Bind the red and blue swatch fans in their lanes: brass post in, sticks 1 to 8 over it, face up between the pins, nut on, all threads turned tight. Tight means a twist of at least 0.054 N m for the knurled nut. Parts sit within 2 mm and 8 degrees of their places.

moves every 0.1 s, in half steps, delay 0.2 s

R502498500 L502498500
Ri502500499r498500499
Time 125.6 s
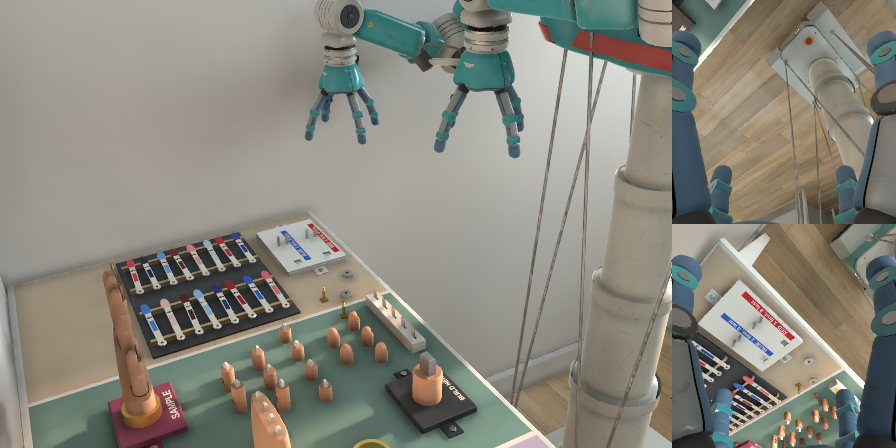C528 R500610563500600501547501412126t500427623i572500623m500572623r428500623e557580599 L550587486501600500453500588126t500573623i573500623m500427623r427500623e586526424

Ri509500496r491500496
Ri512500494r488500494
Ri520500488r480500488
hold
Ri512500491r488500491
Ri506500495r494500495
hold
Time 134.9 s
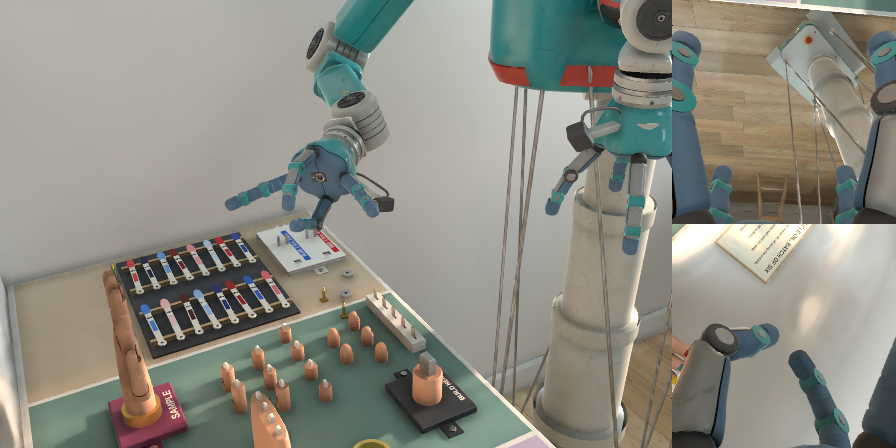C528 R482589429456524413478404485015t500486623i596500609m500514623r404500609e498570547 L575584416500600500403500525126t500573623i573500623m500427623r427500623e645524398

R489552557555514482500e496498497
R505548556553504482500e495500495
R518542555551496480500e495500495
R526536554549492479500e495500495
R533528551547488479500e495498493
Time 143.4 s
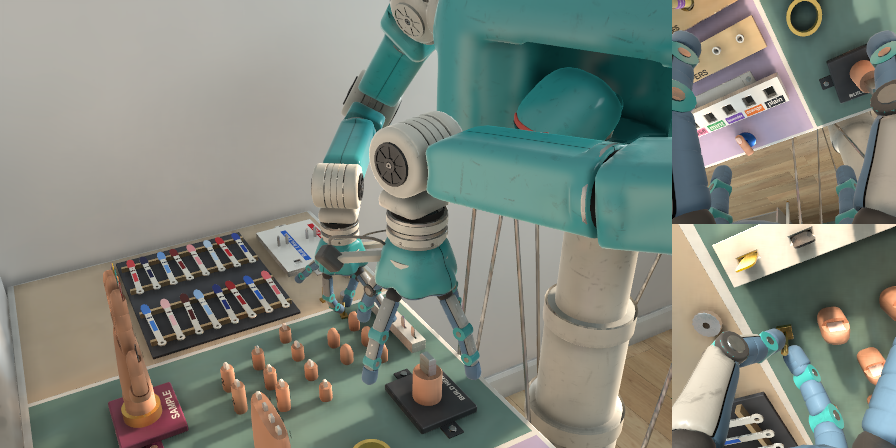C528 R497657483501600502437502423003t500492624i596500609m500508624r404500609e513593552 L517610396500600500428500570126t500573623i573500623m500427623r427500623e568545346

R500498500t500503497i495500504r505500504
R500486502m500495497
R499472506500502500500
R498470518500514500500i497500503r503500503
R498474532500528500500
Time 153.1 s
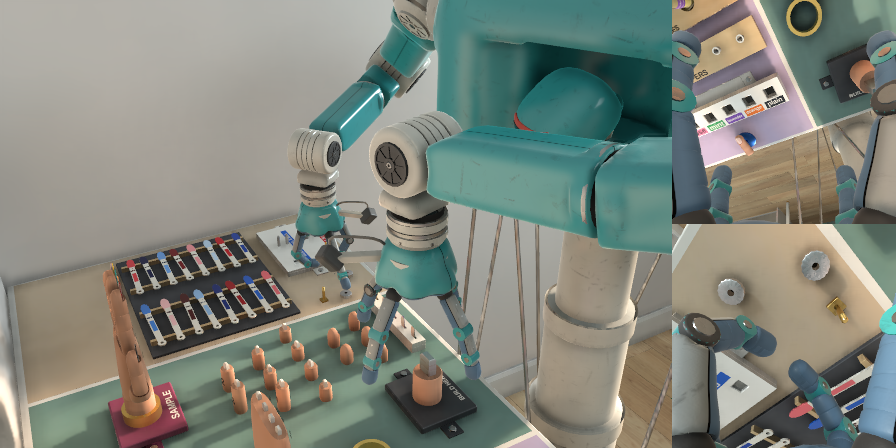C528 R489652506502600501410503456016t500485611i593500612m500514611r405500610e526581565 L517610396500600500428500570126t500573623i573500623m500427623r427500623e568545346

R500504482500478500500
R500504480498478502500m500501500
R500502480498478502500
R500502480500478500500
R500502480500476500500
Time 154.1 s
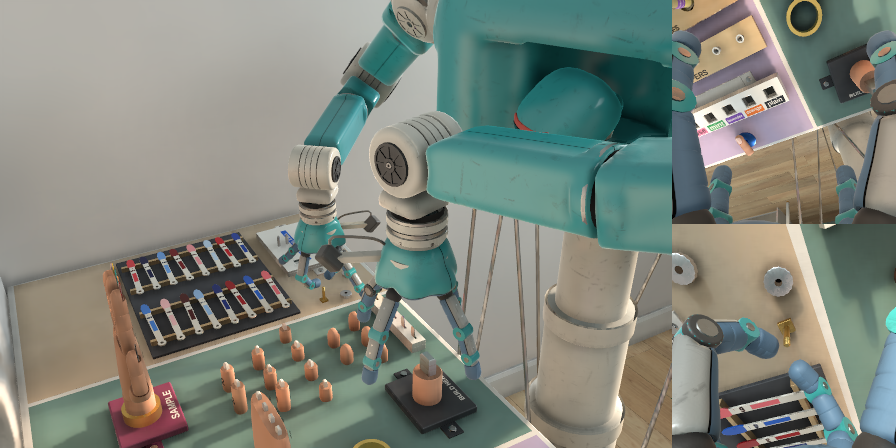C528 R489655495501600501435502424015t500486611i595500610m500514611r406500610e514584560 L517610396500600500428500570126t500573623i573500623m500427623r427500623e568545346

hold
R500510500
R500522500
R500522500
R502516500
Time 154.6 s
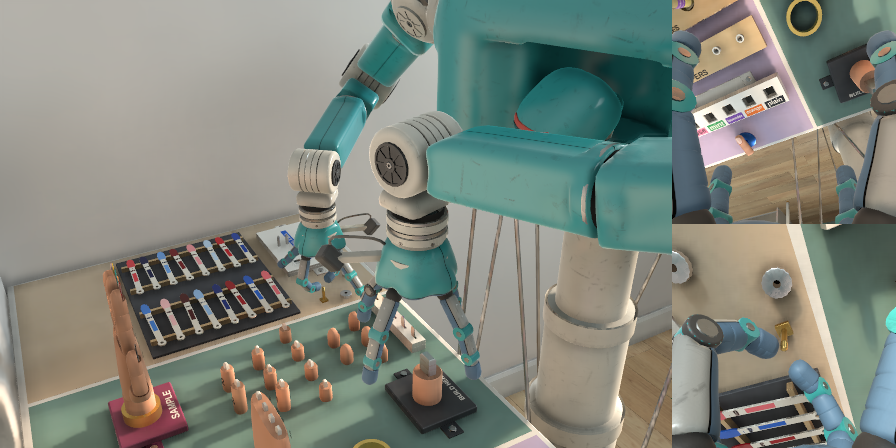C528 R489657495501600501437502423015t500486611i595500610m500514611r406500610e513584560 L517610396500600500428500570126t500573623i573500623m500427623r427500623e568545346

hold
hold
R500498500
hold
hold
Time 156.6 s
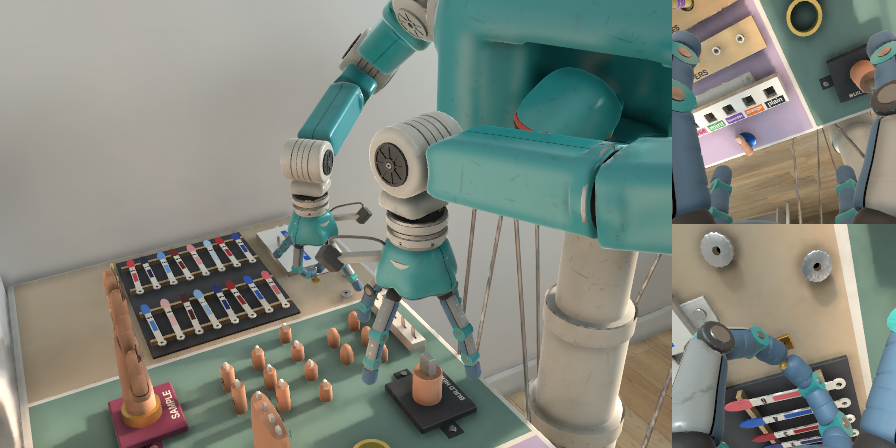C528 R485654504502600501436502423001t500493611i593500611m500508611r408500612e513578563 L517610396500600500428500570126t500573623i573500623m500427623r427500623e568545346

R470496567500502500500i498500501r501500500
R477502555500502500500
R484508540
R492514519r503500502
R499512506
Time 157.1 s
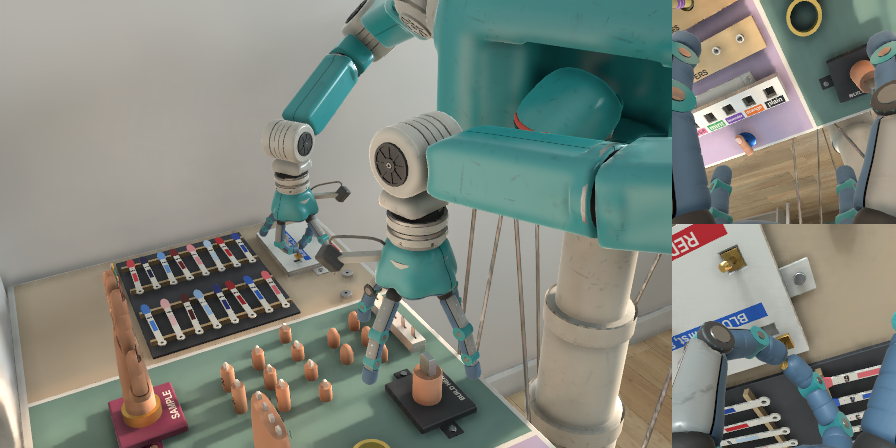C528 R477653522502600501435502424002t500493611i589500614m500508611r409500613e515565570 L517610396500600500428500570126t500573623i573500623m500427623r427500623e568545346

R502506500
hold
R500498500
hold
hold
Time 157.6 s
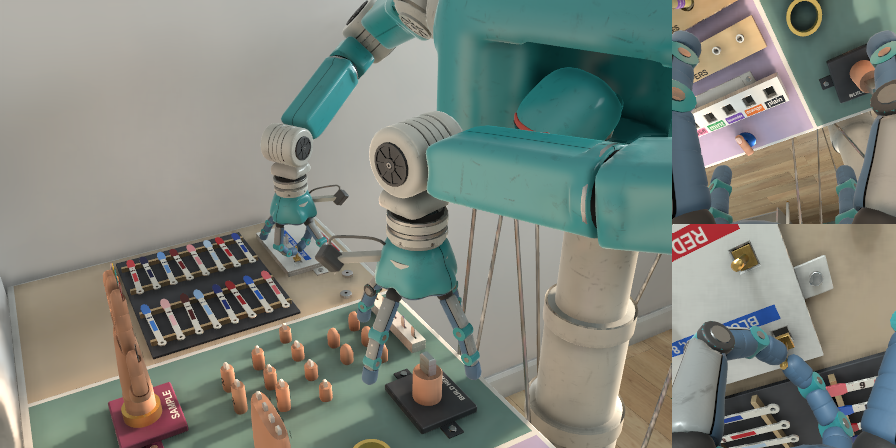C528 R477656523502600501435502424002t500493611i589500614m500508611r412500615e516565570 L517610396500600500428500570126t500573623i573500623m500427623r427500623e568545346

hold
R504500503500504502500
R504502503500506502500
R504504503
R502504500
R500504500
R500502500
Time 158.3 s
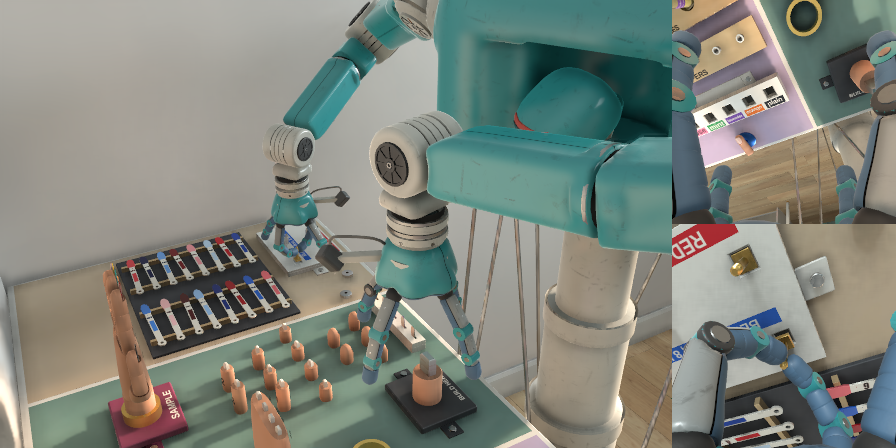C528 R477657524501600501433502426002t500493611i589500614m500508611r412500615e517566570 L517610396500600500428500570126t500573623i573500623m500427623r427500623e568545346

R502502500
R502502500
hold
hold
R500498500
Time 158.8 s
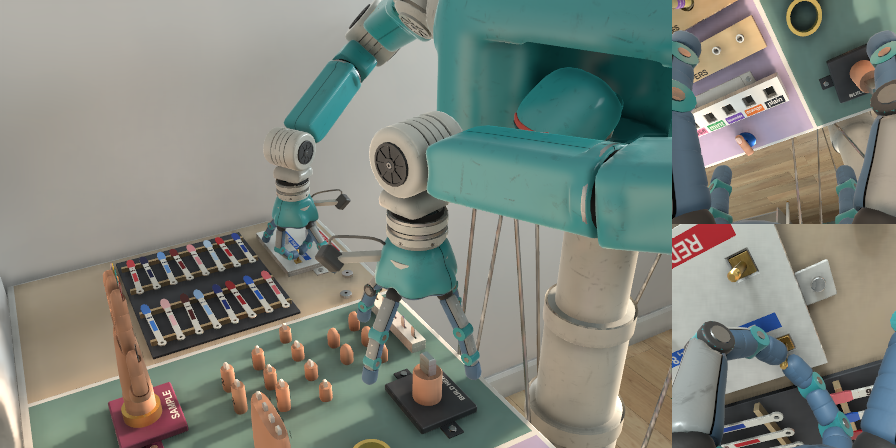C528 R477658524501600501433502426002t500493611i589500614m500508611r412500615e517567570 L517610396500600500428500570126t500573623i573500623m500427623r427500623e568545346

hold
hold
Rt500501499m500498499
Rm500499500
Rt500499500m500501500
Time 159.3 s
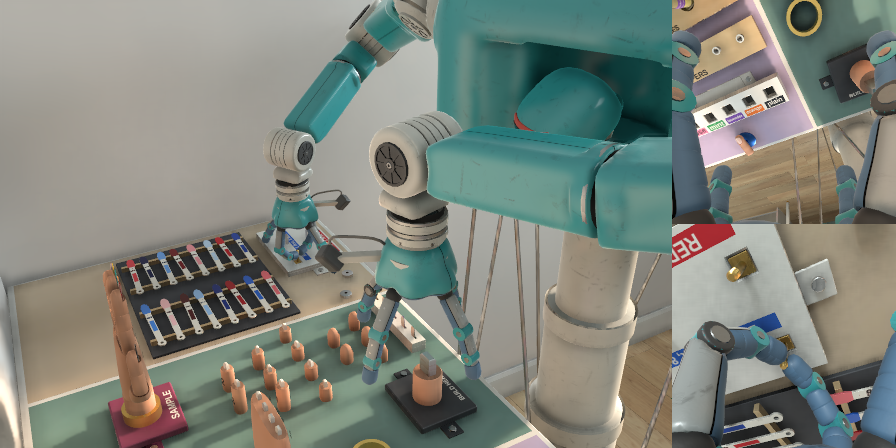C528 R477658524501600501433502426002t500493611i589500614m500508611r412500615e517567570 L517610396500600500428500570126t500573623i573500623m500427623r427500623e568545346

Rt500498500m500502500
Rt500496500m500504500
Rt500495500m500505500
Ri503500498m500503500r497500498
Ri505500496r494500496
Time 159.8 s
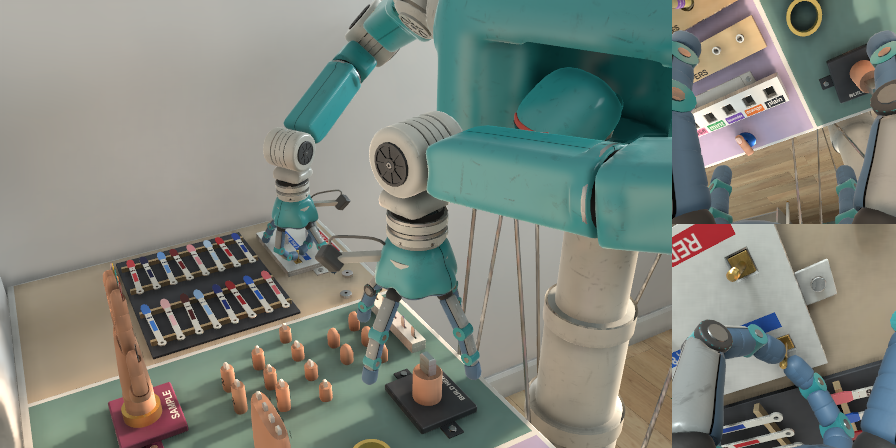C528 R477658524501600501433502426005t500491611i589500614m500510611r412500615e517567570 L517610396500600500428500570126t500573623i573500623m500427623r427500623e568545346

R500494500i506500496r494500495
R496478497500502500500i505500496r495500496
R489464492500506500500
R469468471500510500500r497500497
R447480451500514500500i501500499e458536473
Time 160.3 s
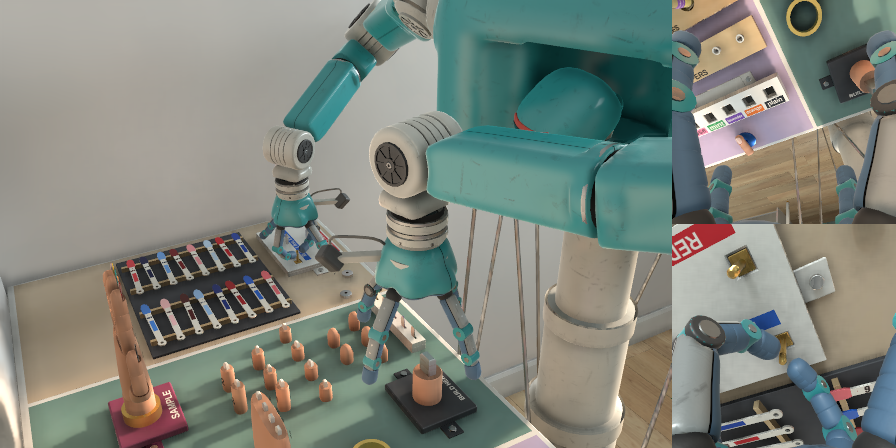C528 R476655523501600501432501427012t500487611i595500610m500513611r407500611e516565570 L517610396500600500428500570126t500573623i573500623m500427623r427500623e568545346

R431490437500518500500
R428496432500520500500
R426498430500520500500
R426496430500518500500
R426496430500518500500
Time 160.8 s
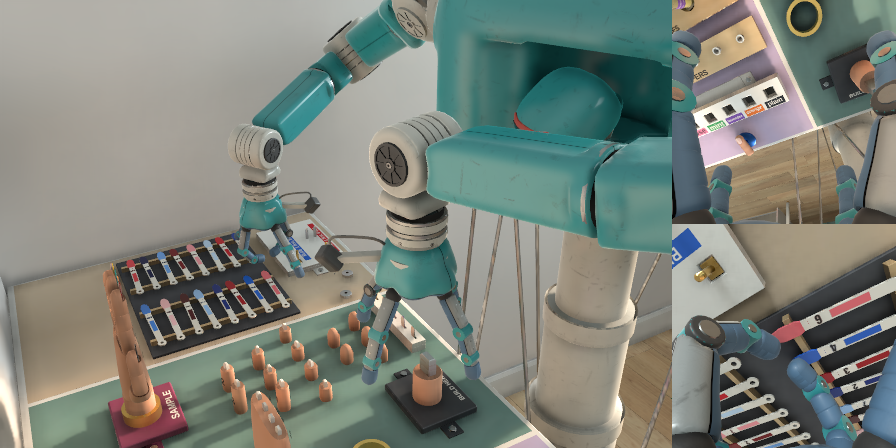C528 R462652510501600501423502437012t500487611i596500609m500513611r407500611e505574562 L517610396500600500428500570126t500573623i573500623m500427623r427500623e568545346

R426498430500520500500
R431498435500518500500
R438498443500516500500
R450510453500514500500
R466522467500510502500
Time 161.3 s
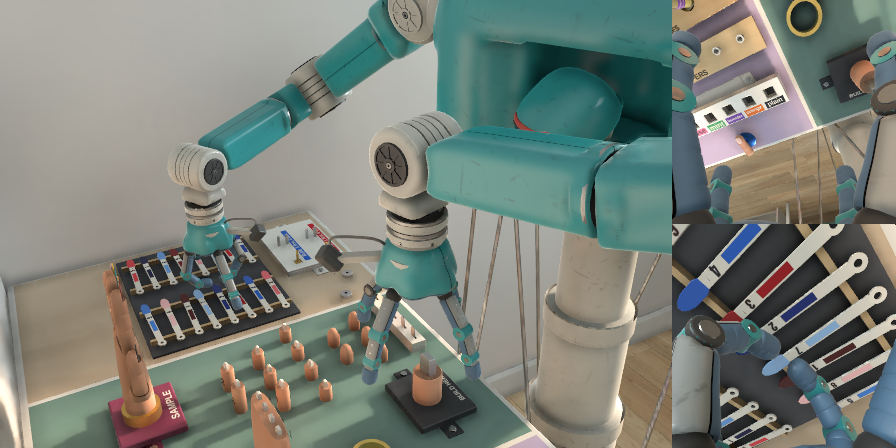C528 R442652492502600501413502451012t500487611i596500609m500513611r407500611e488585544 L517610396500600500428500570126t500573623i573500623m500427623r427500623e568545346

R483526482500508502500
R495524497
R500514500
hold
hold
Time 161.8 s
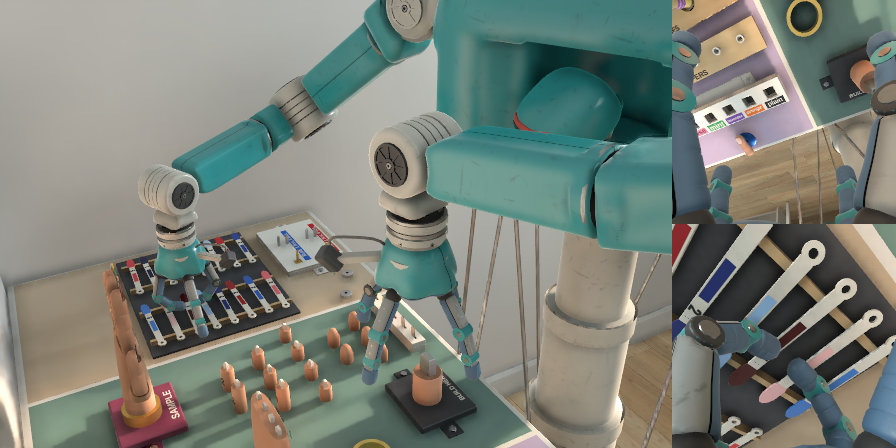C528 R434657484501600501408502460012t500487611i596500609m500513611r407500611e483589533 L517610396500600500428500570126t500573623i573500623m500427623r427500623e568545346

hold
R502504502
R501510504
R502510502
R502506502498500500500
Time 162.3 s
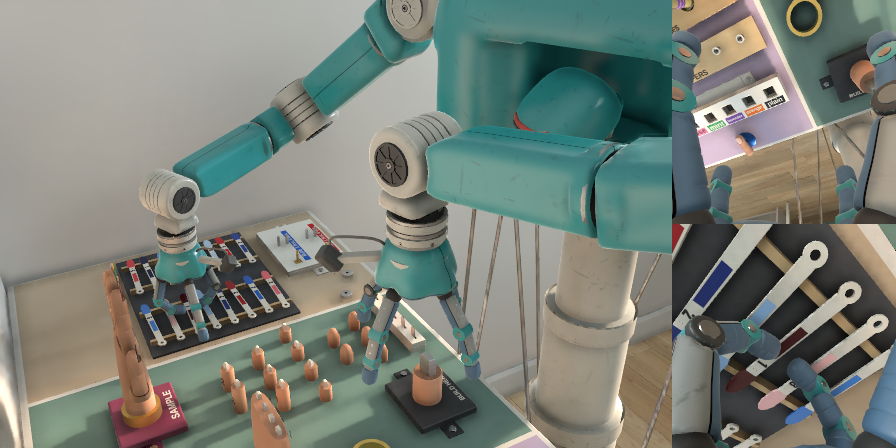C528 R434659484501600501409501460012t500487611i596500609m500513611r407500611e483590533 L517610396500600500428500570126t500573623i573500623m500427623r427500623e568545346

hold
hold
R500498500
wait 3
Rt500505500m500495500
hold
Rt500505500m500495500
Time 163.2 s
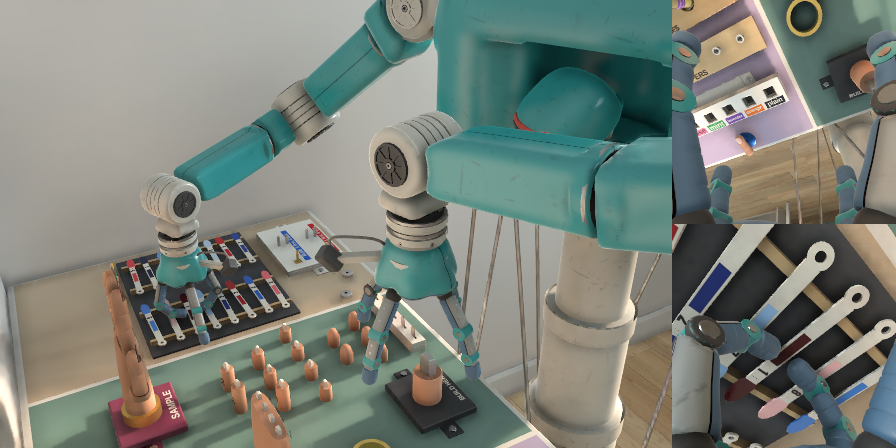C528 R434661484501600500409501460012t500487611i596500609m500513611r407500611e483590533 L517610396500600500428500570126t500573623i573500623m500427623r427500623e568545346

Rt500505500m500494500
Rt500502498i499500501m500497497
Ri496500503m500496496r499500499
R502494500i495500504r501500500
R502478500i495500504m500496497r501500501
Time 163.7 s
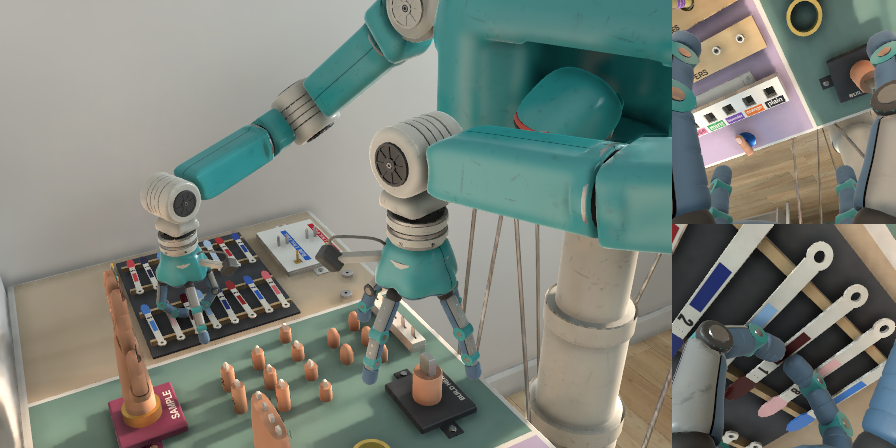C528 R434660484501600500409501460005t500491612i596500609m500509612r407500611e483590533 L517610396500600500428500570126t500573623i573500623m500427623r427500623e568545346

R505460507i496500503
R513446517502500500500i496500503m500497498r499500499
R530452535
R551474561i497500502
R566492577500498500500r502500501
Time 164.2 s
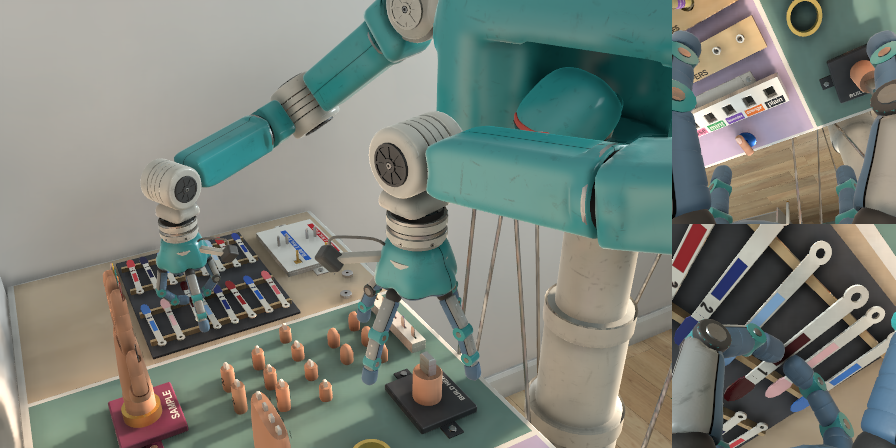C528 R435653485501600501409501460005t500491611i590500613m500509611r409500613e483588537 L517610396501600500428500570126t500573623i573500623m500427623r427500623e568545346

R571496582
R571498584502498500500t500503498i499500501r504500502
R571498584
R571500584
R571500584502498500500
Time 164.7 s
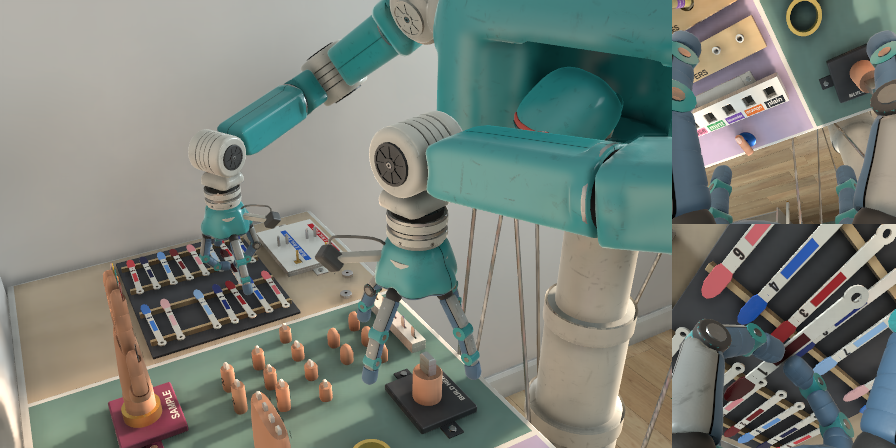C528 R452650505501600502409501458005t500491611i587500615m500509611r412500614e498579556 L517610396501600500428500570126t500573623i573500623m500427623r427500623e568545346

R571498584
R571498582
R566500578502500500500
R559500571
R551500559502498500500
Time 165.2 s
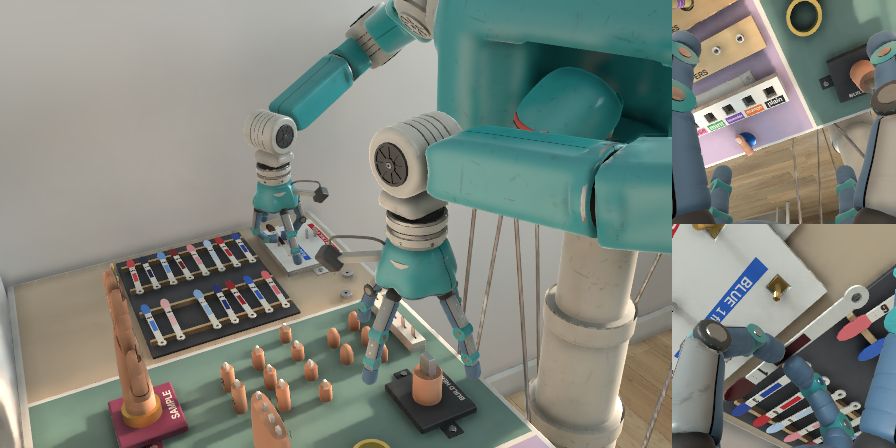C528 R471650527500600503410502457005t500491611i587500616m500509611r414500615e519567570 L517610396501600500428500570126t500573623i573500623m500427623r427500623e568545346

R542504547
R530510535
R515514517
R505512505
R502506500
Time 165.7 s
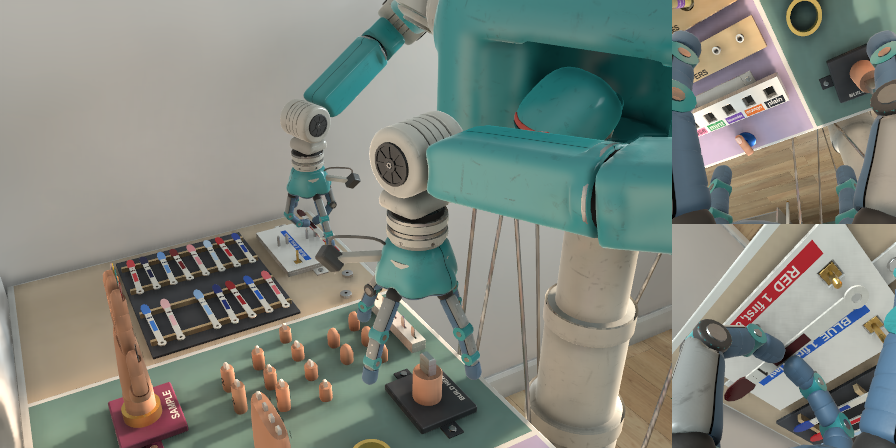C528 R484651542500600504410502457005t500491611i587500616m500509611r414500615e533558575 L517610396500600500428500570126t500573623i573500623m500427623r427500623e568545346

hold
hold
R500502502
R498504502
R498506502
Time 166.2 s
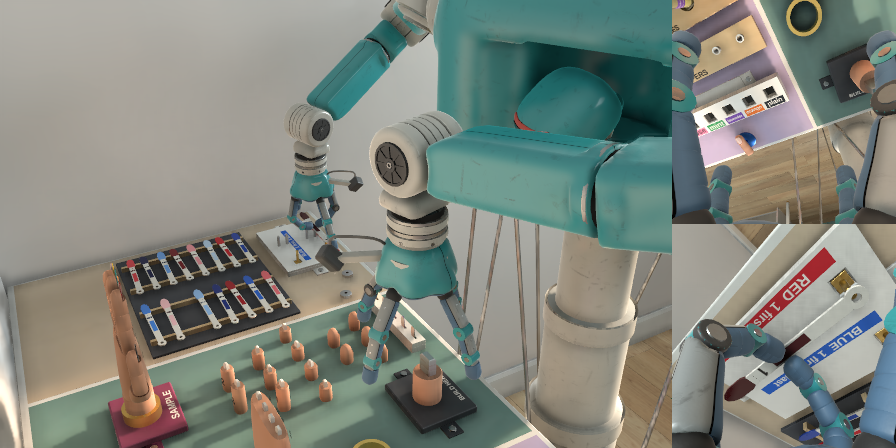C528 R484653543500600504410502457005t500491611i587500616m500509611r414500615e534559574 L517610396500600500428500570126t500573623i573500623m500427623r427500623e568545346

R500508500
R502510500
R502510500
R500508500
R500504500
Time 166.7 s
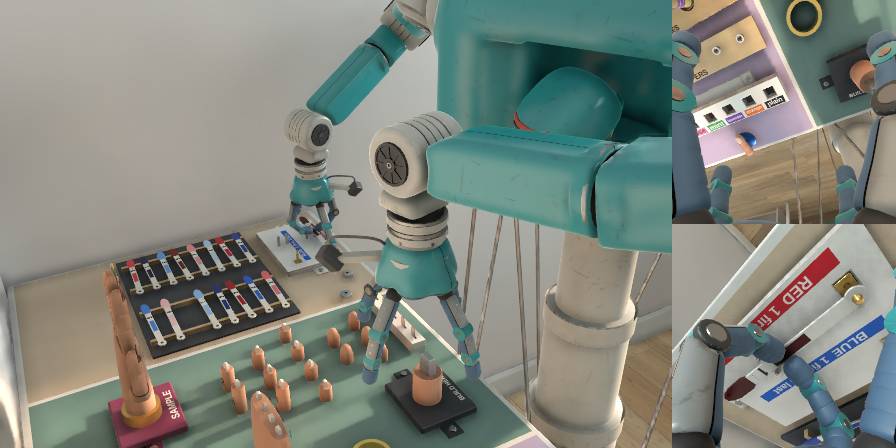C528 R484656543500600504410502457005t500491611i587500616m500509611r414500615e533561574 L517610396500600500428500570126t500573623i573500623m500427623r427500623e568545346

hold
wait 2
R500504500
R500512500504500503500
R500512500
R502510500504500501500
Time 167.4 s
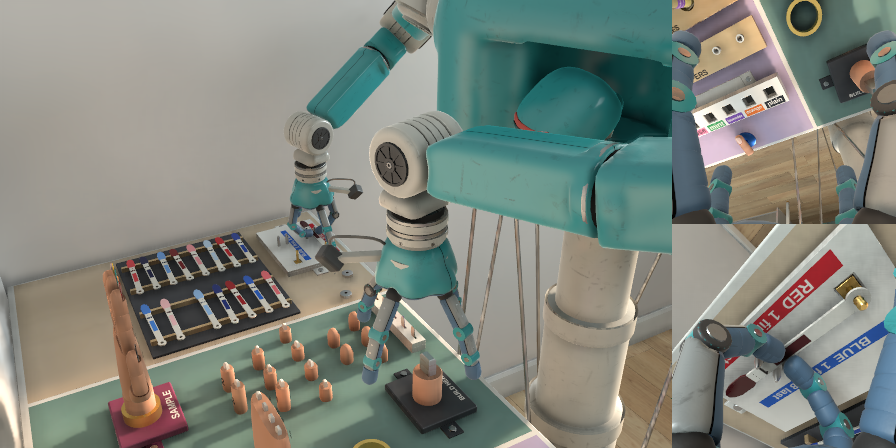C528 R484658543500600504410502457005t500491611i587500616m500510611r414500615e533562573 L517610396500600500428500570126t500573623i573500623m500427623r427500623e568545346

hold
hold
hold
Rt500501499m500498499
Rt500501500m500499500
Rt500498500m500502500
